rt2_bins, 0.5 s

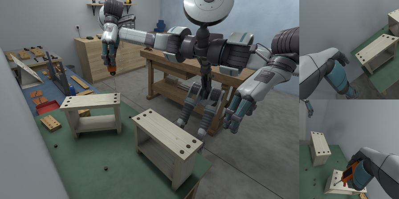R 592 -247 406, 4 -1 -100, 86 51 3, 36, tips 8 31 151, 31 84 154, 8 92 155. L 565 339 334, 0 -1 -100, -97 25 0, 100, tips 21 3 153, 30 -118 155, 6 -118 154. Base. Camera 1047 360 646, -65 -54 -53, -64 77 0

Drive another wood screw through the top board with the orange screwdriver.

0 127 128 118 126 123 128 210 128 128 128 128 128 128 128 128 128 128 128 128 128 128 128 41 128 128 128 128 128 128 128 128 128 128 128 128
